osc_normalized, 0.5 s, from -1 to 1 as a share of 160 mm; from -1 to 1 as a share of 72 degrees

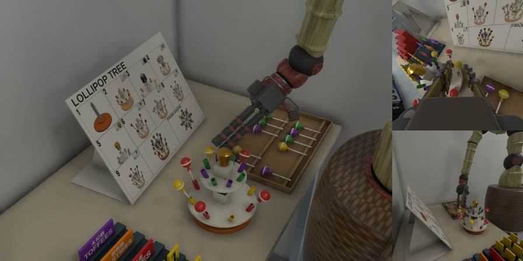R 460 21 133, 32 71 -62, 64 -65 -41, 32. Base. Camera -51 712 788, 53 -61 -59, -76 -65 0

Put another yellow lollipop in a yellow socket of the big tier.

[-0.141, -0.341, 0.165, -0.159, 0.206, -0.019, 0.52, 0.000, 0.000, 0.000]
